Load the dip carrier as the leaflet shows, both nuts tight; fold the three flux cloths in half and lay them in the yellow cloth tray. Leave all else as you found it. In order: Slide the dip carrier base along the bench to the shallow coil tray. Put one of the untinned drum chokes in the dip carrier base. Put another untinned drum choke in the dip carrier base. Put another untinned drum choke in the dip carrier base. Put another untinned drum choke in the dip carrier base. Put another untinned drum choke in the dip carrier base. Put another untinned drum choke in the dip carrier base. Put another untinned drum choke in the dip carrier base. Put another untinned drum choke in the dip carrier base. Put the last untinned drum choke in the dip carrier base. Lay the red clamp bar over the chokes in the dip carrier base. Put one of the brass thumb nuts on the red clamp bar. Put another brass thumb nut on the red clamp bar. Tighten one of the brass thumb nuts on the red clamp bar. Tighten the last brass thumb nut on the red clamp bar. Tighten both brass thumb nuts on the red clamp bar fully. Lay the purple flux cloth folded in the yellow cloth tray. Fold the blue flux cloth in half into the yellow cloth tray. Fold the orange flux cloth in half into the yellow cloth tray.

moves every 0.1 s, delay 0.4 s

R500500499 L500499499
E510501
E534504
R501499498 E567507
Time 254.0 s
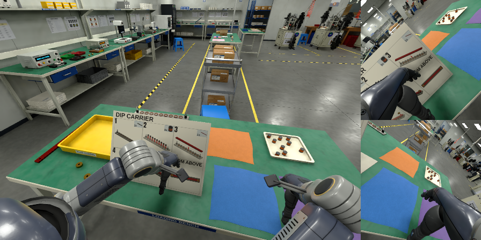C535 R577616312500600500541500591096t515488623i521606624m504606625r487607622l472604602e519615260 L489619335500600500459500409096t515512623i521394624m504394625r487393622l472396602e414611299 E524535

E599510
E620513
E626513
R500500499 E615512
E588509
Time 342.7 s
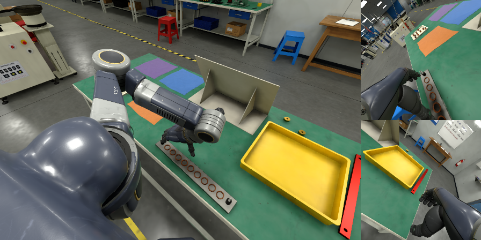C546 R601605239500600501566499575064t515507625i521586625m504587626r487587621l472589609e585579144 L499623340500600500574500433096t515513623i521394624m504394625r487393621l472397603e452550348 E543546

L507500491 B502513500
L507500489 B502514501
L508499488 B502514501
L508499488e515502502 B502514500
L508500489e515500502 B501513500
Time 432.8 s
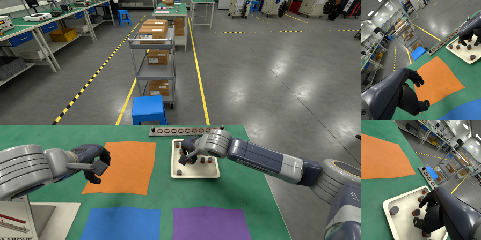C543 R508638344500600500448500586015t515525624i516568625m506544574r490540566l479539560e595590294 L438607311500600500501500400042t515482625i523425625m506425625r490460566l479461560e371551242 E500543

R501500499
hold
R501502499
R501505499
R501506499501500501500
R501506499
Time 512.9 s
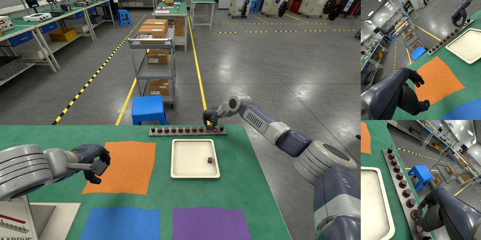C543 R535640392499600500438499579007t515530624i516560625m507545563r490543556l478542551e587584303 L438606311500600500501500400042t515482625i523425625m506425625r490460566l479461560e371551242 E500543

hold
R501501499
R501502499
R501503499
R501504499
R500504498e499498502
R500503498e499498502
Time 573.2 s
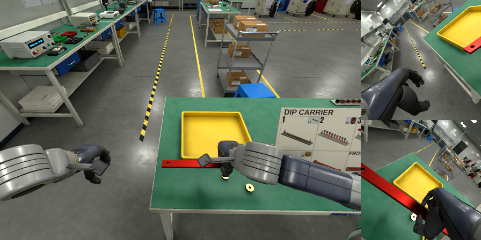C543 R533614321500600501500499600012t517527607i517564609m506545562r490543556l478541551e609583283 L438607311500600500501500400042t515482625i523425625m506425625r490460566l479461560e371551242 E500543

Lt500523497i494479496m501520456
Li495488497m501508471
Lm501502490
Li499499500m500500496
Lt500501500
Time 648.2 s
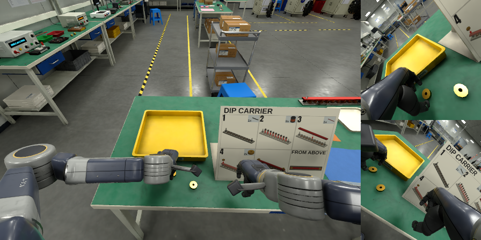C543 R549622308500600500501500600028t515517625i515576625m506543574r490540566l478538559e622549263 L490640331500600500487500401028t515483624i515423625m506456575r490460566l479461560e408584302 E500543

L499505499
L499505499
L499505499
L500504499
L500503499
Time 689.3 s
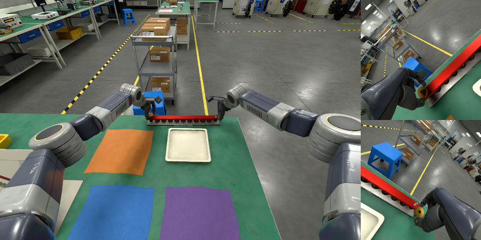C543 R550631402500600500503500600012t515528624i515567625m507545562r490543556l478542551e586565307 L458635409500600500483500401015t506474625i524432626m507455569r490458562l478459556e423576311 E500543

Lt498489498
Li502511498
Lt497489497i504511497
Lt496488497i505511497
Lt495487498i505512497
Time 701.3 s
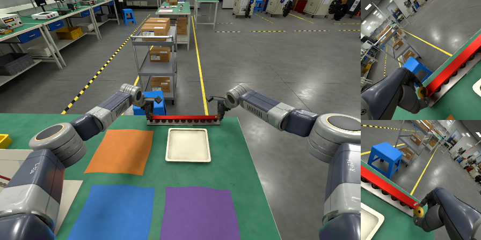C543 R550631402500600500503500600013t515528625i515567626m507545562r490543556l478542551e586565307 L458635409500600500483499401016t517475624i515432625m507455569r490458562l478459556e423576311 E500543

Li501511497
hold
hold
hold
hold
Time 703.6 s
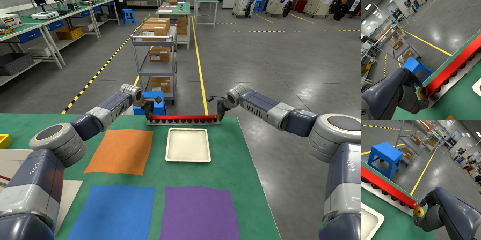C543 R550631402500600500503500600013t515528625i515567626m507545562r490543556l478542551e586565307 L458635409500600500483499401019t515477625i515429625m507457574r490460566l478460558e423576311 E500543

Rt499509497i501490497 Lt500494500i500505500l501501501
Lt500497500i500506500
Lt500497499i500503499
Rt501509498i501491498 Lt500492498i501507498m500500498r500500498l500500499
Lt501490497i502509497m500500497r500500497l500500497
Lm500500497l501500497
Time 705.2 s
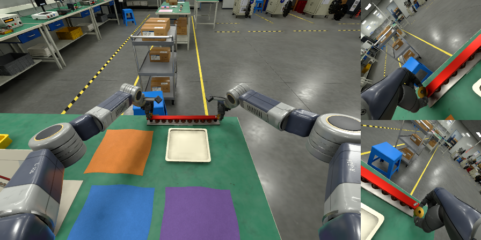C543 R550631402500600500503500600013t514528624i515566625m507545562r490543556l478542551e586565307 L458635409500600499483499401013t515473625i515433625m507457567r490460560l479460554e423576311 E500543

hold
Lm500499499r499498499l500499499
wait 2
Lt501493499i501507499m500500501r500501501l500501501
Lt500502500i500497500m500501502r500501502l500501502
Rt502509498 Lt500505500i500495500m500501503r500501503
Lm500500503l501500502
Lm500500503r500501502
Ll501500502
Lm500500502r500500502
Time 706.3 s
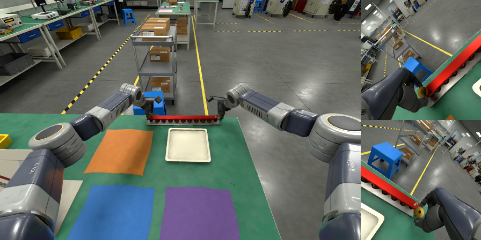C543 R550631402500600500503500600013t514528624i515566625m507545562r490543556l478542551e586565307 L458635409500600500483500401015t515474625i515433626m507455564r490458557l478459552e423576311 E500543

Lt500496500i500504500
Lt501491499i501509499
Lt501487498i502513498m500500501l500501501
Lt498488498i502512498
Lr500500501
Lt497489498i503511497
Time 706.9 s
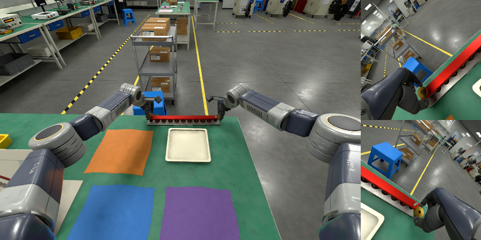C543 R550631402500600500503500600013t515528624i515566625m507545562r490543556l478542551e586565307 L458635409500600500483500401020t515477625i515429625m507456568r490459560l478459555e423576311 E500543

Lt496489498i504511497m500500501
Lt496488498i505512497
Lt496487498i505512497
Lt497486498i504512497
Lt498486498i502513497
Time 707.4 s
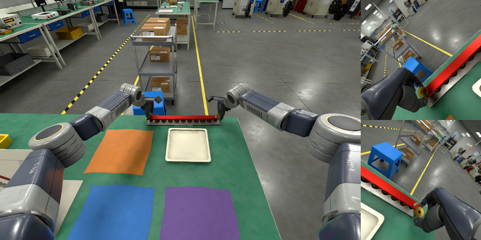C543 R550631402500600500503500600013t515528624i515566625m507545562r490543556l478542551e586565307 L458635409500600500483500401013t513473625i516434626m507456569r490459561l478460556e423576311 E500543

Lt500486499i501512497
Lt496497500i503502500
Lt495500500i504499500
Lt495502500i504497500
Lt499504500i501496500
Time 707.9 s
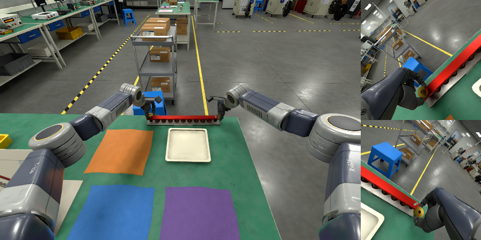C543 R550631402500600500503500600013t515528624i515566625m507545562r490543556l478542551e586565307 L458635409500600499483499401007t503469625i526438625m507456570r490459562l478460556e423576311 E500543

Lt506507500i494493500
Lt514509500i488492500
Lt516507500i485493500
Lt512502500i490499500
Lt506495499i495506499
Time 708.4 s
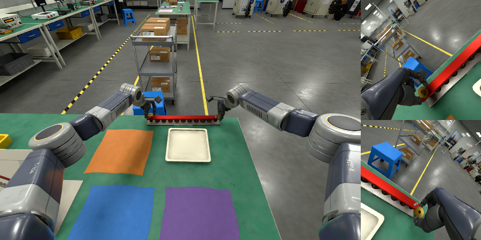C543 R550631402500600500503500600013t515528624i515566625m507545562r490543556l478542551e586565307 L458635409500600500483499401007t496469624i532437625m507456570r490459562l478460556e423576311 E500543

Lt502489498i499512498
Lt501488498i500512498
Lt498490498i502510498
Lt497490498i503510498
Lt496489498i504510498
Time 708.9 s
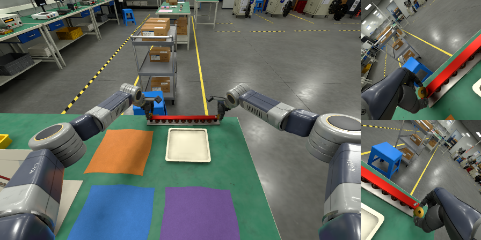C543 R550631402500600500503500600013t515528624i515566625m507545562r490543556l478542551e586565307 L458635409500600500483500401017t514475625i516431625m507456570r490459562l478460556e423576311 E500543

Lt496489498i505511497
Lt496487498i505511497
Lt496486498i504512497
Lt497486498i503512497
Lt499486498i502512497
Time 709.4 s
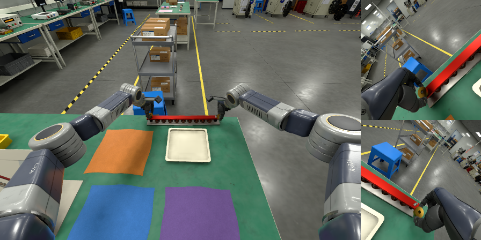C543 R550631402500600500503500600013t515528624i515566625m507545562r490543556l478542551e586565307 L458635409500600500483500401012t512472625i517434626m507456570r490459562l478460556e423576311 E500543

Li500512497
Lt496499500i504500500
Lt495502500i505497500
Lt496503500i503496500
Lt502506500i497493500
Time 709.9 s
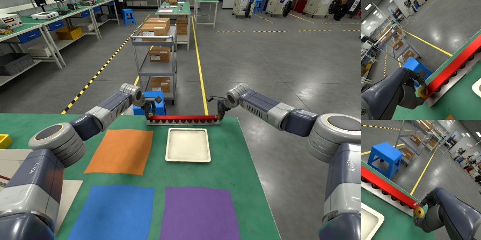C543 R550631402500600500503500600013t515528624i515566625m507545562r490543556l478542551e586565307 L458635409500600499483499401005t502468624i527439625m507456570r490459562l478460556e423576311 E500543

Lt511508500i490492500
Lt516508500i485493500
Lt514505500i487497500
Lt508498499i492503499
Lt504491499i498509499
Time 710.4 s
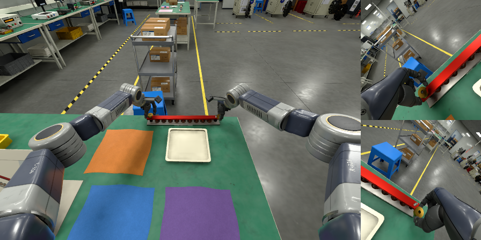C543 R550631402500600500503500600013t515528624i515566625m507545562r490543556l478542551e586565307 L458635409500600500483499401009t497470625i531436625m507456570r490459562l478460556e423576311 E500543

Lt502487498i501512498
Lt499489498i502511498
Lt498490498
Lt497490498i503510498
Lt496489498i504511498
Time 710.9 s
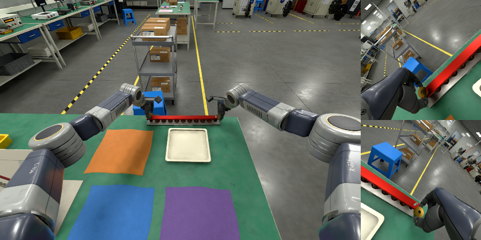C543 R550631402500600500503500600013t515528624i515566625m507545562r490543556l478542551e586565307 L458635409500600500483500401014t515474624i515433625m507456570r490459562l478460556e423576311 E500543

Lt495488498i505511498
Lt495487498i505512497
Lt496486498i504512497
Lt498485498i503513497
hold
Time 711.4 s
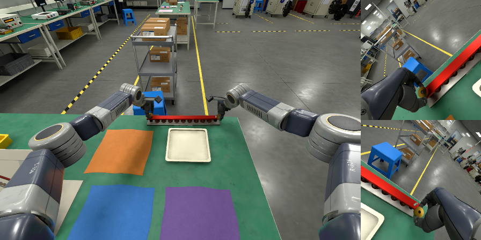C543 R550631402500600500503500600013t515528624i515566625m507545562r490543556l478542551e586565307 L458635409500600500483500401012t512472625i518435625m507456570r490459562l478460556e423576311 E500543

Lt496498500i503502500
Lt495501500i504498500
L500500499t496502500i504497500
Lt500505500i500495500
L500499498t508508500i493492500
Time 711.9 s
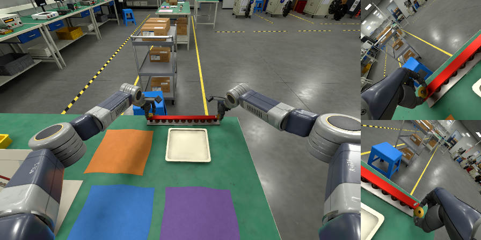C543 R550631402500600500503500600013t515528624i515566625m507545562r490543556l478542551e586565307 L458635409500600500483500401004t501467624i528440625m507456570r490459562l478460556e423576311 E500543

Lt514509500i486492500
Lt515507500i485494500
Lt511501499i491500499
Lt505493499i496507499
Lt502488498i500512498
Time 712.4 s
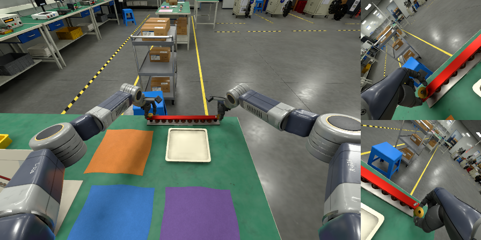C543 R550631402500600500503500600013t515528624i515566625m507545562r490543556l478542551e586565307 L458635409500600500483499401011t499471625i530434625m507456570r490459562l478460556e423576311 E500543

Lt499488498i501512498
Lt498490498i502510498
Lt498490498i503510498
Lt497489498i504510498
Lt496488498i505511497
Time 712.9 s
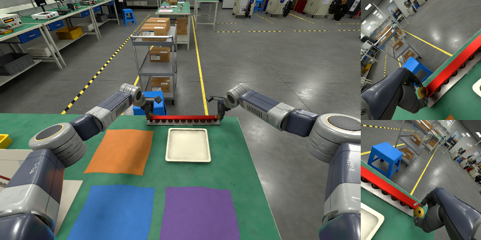C543 R550631402500600500503500600013t515528624i515566625m507545562r490543556l478542551e586565307 L458635409500600499483499401014t514473624i515434625m507456570r490459562l478460556e423576311 E500543

Lt495487498i505512497
Lt496486498i504512497
Lt497485498i503513497
Li501513497
Lt496496500i504503500
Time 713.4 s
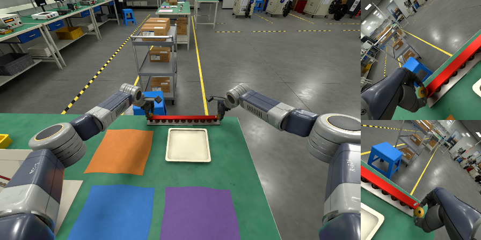C543 R550631402500600500503500600013t515528624i515566625m507545562r490543556l478542551e586565307 L458635409500600500483500401012t510472625i519435625m507456570r490459562l478460556e423576311 E500543

Lt496500500i504500500
Lt495502500i504498500
Lt498503500i501496500
Lt505506500i496493500
Lt513508500i489492500
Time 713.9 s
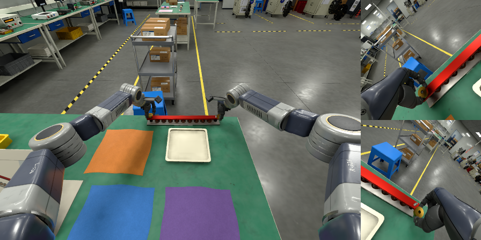C543 R550631402500600500503500600013t515528624i515566625m507545562r490543556l478542551e586565307 L458635409500600500483500401004t500467624i529440625m507456570r490459562l478460556e423576311 E500543

Lt516508500i485493500
Lt512504500i488498500
Lt507497499i494504499
Lt503490498i499510498
Lt502487498i501512498
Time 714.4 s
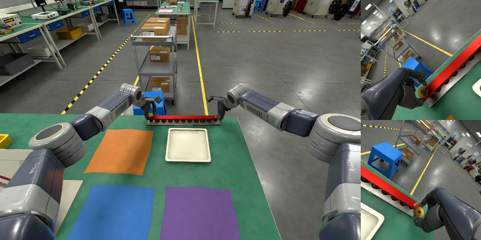C543 R550631402500600500503500600013t515528624i515566625m507545562r490543556l478542551e586565307 L458635409500600500483499401013t503473625i527433625m507456570r490459562l478460556e423576311 E500543

Lt498489498i501511498
Li502510498
Lt497489498i504510498
Lt496489498i505511498
Lt495487498i505511497
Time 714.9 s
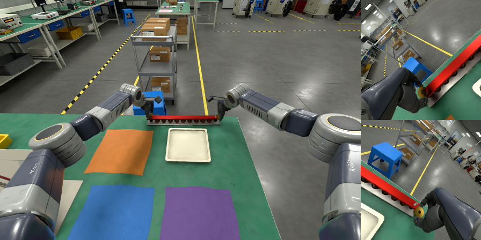C543 R550631402500600500503500600013t515528624i515566625m507545562r490543556l478542551e586565307 L458635409500600500483499401013t515473624i516434625m507456570r490459562l478460556e423576311 E500543

Lt496486498i504512497
Lt497485498i503512497
Lt499485498i502513497
Lt500486498
Lt496498500i503501500
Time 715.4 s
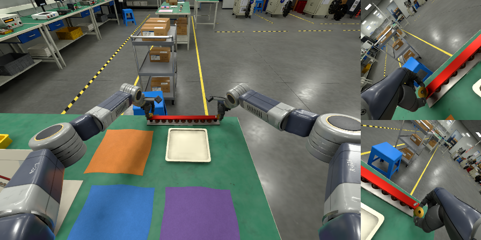C543 R550631402500600500503500600013t515528624i515566625m507545562r490543556l478542551e586565307 L458635409500600500483500401011t508472625i522436625m507456570r490459562l478460556e423576311 E500543

Lt495501500i504498500
Lt496503500i504497500
Lt502506500i499494500
Lt509508500i491492500
Lt515508500i485492500
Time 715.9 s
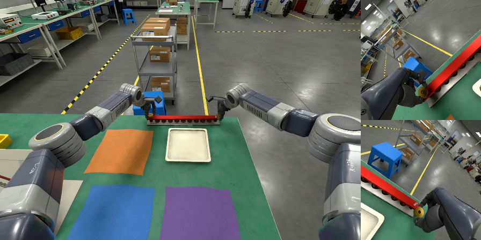C543 R550631402500600500503500600013t515528624i515566625m507545562r490543556l478542551e586565307 L458635409500600500483500401004t499467625i530440625m507456570r490459562l478460556e423576311 E500543

Lt515506500i486495500
Lt510500499i492502499
Lt504492499i497509499
Lt501487498i500513498
Lt498489498i501511498
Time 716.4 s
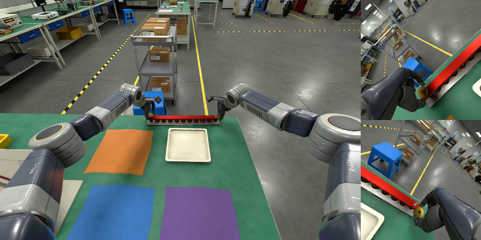C543 R550631402500600500503500600013t515528624i515566625m507545562r490543556l478542551e586565307 L458635409500600500483499401018t508476625i520430625m507456570r490459562l478460556e423576311 E500543

Lt498490498i502510498
Lt497489498i503510498
Lt497489498i505511498
Lt496488498i506511497
Lt495487498i505512497
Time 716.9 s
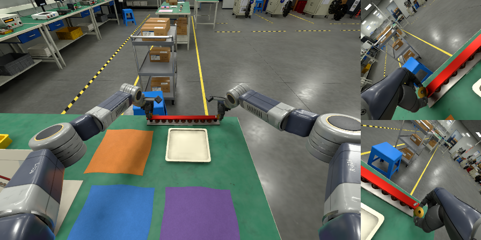C543 R550631402500600500503500600013t515528624i515566625m507545562r490543556l478542551e586565307 L458635409500600500483500401013t514473625i515434625m507456570r490459562l478460556e423576311 E500543

Lt496486498i504513497
Lt497485498i502513497
Lt500485498i501513497
Lt496497500i503502500
Lt496500500i504499500
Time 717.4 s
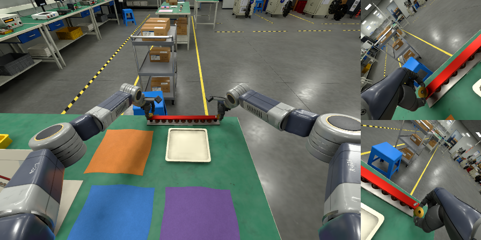C543 R550631402500600500503500600013t515528624i515566625m507545562r490543556l478542551e586565307 L458635409500600500483500401010t506471625i523436625m507456570r490459562l478460556e423576311 E500543

Lt495502500i504497500
Lt499504500i501496500
Lt506507500i494493500
Lt514508500i488492500
Lt516507500i485494500
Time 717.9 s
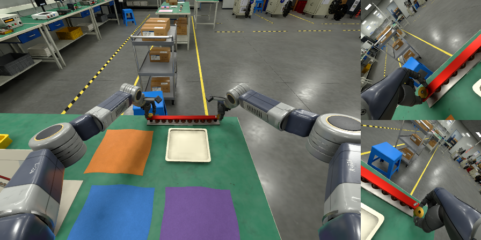C543 R550631402500600500503500600013t515528624i515566625m507545562r490543556l478542551e586565307 L458635409500600500483500401005t498467625i531439626m507456570r490459562l478460556e423576311 E500543

Lt512503499i489499499
Lt506495499i495506499
Lt502489498i499511498
Lt501488498i501512498
Lt498490498
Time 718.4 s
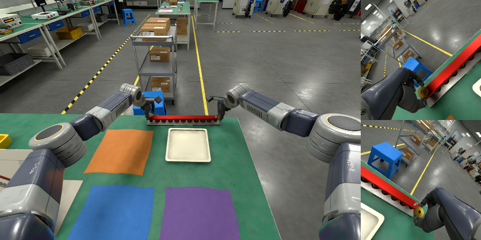C543 R550631402500600500503500600013t515528624i515566625m507545562r490543556l478542551e586565307 L458635409500600500483499401019t511476625i518429626m507456570r490459562l478460556e423576311 E500543

Lt498490498i503510498
Lt497489498i504510498
Lt496488498i505511497
Lt495487498i505512497
Lt495486498i504512497
Lt497485498i504513497
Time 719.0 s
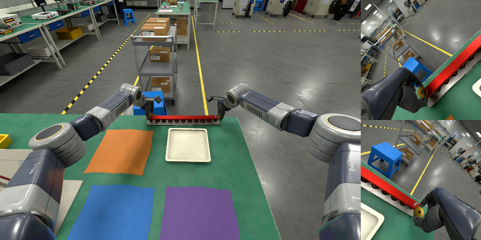C543 R550631402500600500503500600013t515528624i515566625m507545562r490543556l478542551e586565307 L458635409500600500483500401013t513473624i516434625m507456570r490459562l478460556e423576311 E500543

Lt499485498i502513497
hold
Lt496499500i503500500
Lt495502500i504497500
Lt497503500i503496500
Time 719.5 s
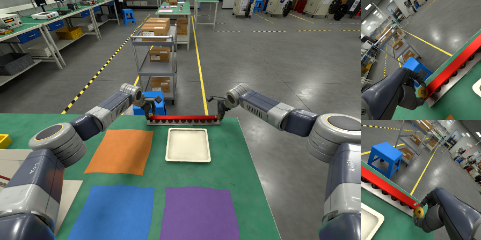C543 R550631402500600500503500600013t515528624i515566625m507545562r490543556l478542551e586565307 L458635409500600500483499401007t503469625i527438625m507456570r490459562l478460556e423576311 E500543

Lt503506500i498494500
Lt511508500i490492500
Lt516508500i485493500
Lt514505500i487497500
Lt508498499i493503499
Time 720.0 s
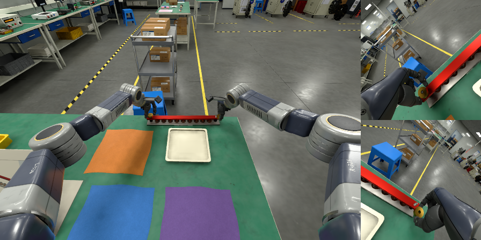C543 R550631402500600500503500600013t515528624i515566625m507545562r490543556l478542551e586565307 L458635409500600500483500401007t497469624i532437625m507456570r490459562l478460556e423576311 E500543

Lt503491499i498509499
Lt501487498i500512498
Lt498489498i501511498
Li502510498
Lt497489498i503510498
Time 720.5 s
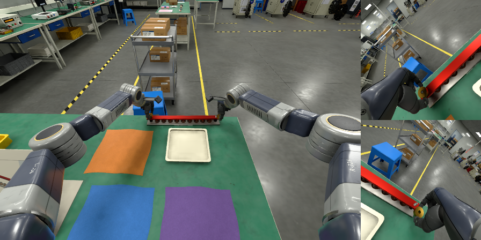C543 R550631402500600500503500600013t515528624i515566625m507545562r490543556l478542551e586565307 L458635409500600500483499401016t515475624i516432625m507456570r490459562l478460556e423576311 E500543

Lt496489498i504511498
Lt495487498i505511497
Lt495486498i505512497
Lt496485498i504513497
Lt498485498i503513497
hold
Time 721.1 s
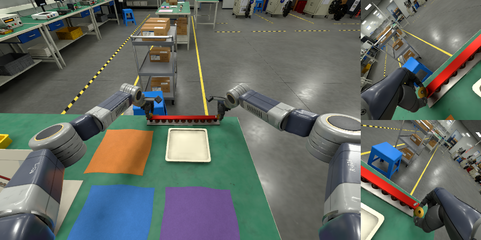C543 R550631402500600500503500600013t515528624i515566625m507545562r490543556l478542551e586565307 L458635409500600500483500401013t512473625i518434625m507456570r490459562l478460556e423576311 E500543

Lt496498500i503502500
Lt495501500i504499500
Lt496502500i504497500
L500500498t500505500i500495500
Lt508508500i493492500
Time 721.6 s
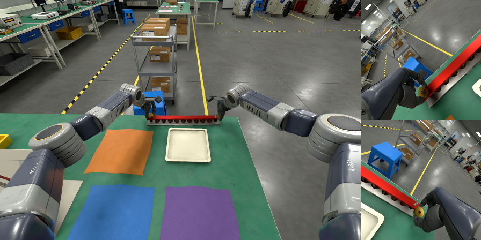C543 R550631402500600500503500600013t515528624i515566625m507545562r490543556l478542551e586565307 L458635409500600500483500401005t501467625i528439625m507456570r490459562l478460556e423576311 E500543

Lt514509500i486492500
Lt515507500i485494500
Lt510501499i490500499
Lt505493499i496507499
Lt502488498i500512498
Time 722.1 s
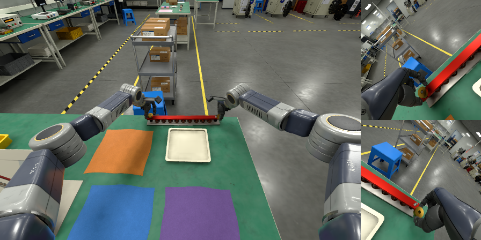C543 R550631402500600500503500600013t515528624i515566625m507545562r490543556l478542551e586565307 L458635409500600499483499401011t499471625i530434625m507456570r490459562l478460556e423576311 E500543

Lt499488498i501512498
Li502511498
Lt498490498i503510498
Lt497489498i504511498
Lt496488498i505511497
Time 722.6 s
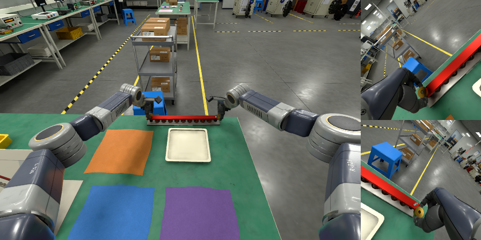C543 R550631402500600500503500600013t515528624i515566625m507545562r490543556l478542551e586565307 L458635409500600500483499401014t514473624i515433625m507456570r490459562l478460556e423576311 E500543

Lt495487498i505512497
Lt496486498i505513497
Lt497485498i503513497
Li502513497
Lt496497500i503503500
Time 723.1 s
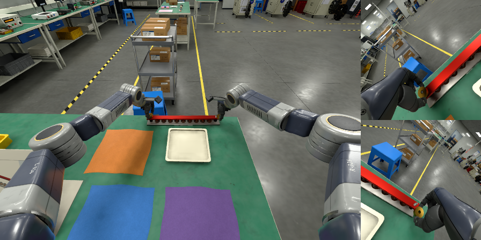C543 R550631402500600500503500600013t515528624i515566625m507545562r490543556l478542551e586565307 L458635409500600500483500401012t509472625i520435626m507456570r490459562l478460556e423576311 E500543

Lt496500500i504500500
Lt495502500i504497500
Lt499503500i502496500
Lt505507500i496493500
Lt512508500i488492500
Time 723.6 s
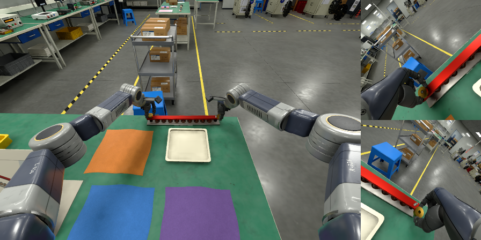C543 R550631402500600500503500600013t515528624i515566625m507545562r490543556l478542551e586565307 L458635409500600500483500401004t499467625i530440626m507456570r490459562l478460556e423576311 E500543

Lt516508500i485493500
Lt513503500i488498500
Lt507497499i494504499
Lt503490498i499511498
Lt501487498i500513498
